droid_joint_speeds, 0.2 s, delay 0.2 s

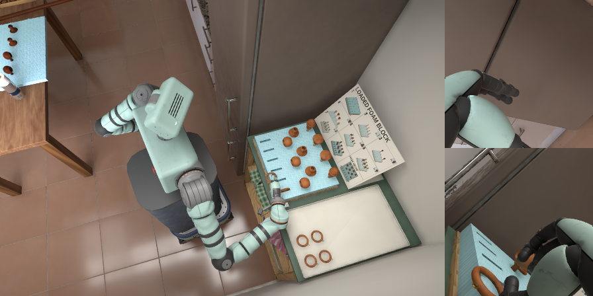R joints -6 51 -1 108 -73 59 85, 380 -261 924, 30 58 -76, 35 67 65, 11, tips 14 23 90, 14 56 91, 5 36 62. L joints -57 17 0 109 6 0 -6, 82 383 693, 17 29 -94, -98 8 -16, 81, tips 13 10 103, 18 -89 104, 3 -90 105. Torso joints 287. Base. Camera 24 -556 2216, 15 39 -91, 90 -43 -3

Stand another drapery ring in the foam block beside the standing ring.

[-0.32, -0.84, 0.19, -0.08, 0.23, -0.10, -0.74, 0.86, 0.000, 0.000, 0.000, 0.000, 0.000, 0.000, 0.000, 0.000, 0.000, 0.00, 0.00, 0.00, -0.01, 0.00, 0.00, 0.00, 0.00, 0.000, 0.000, 0.000, 0.000, 0.000, 0.000, 0.000, 0.000, 0.000, 0.002, 0.000, 0.000, 0.00]
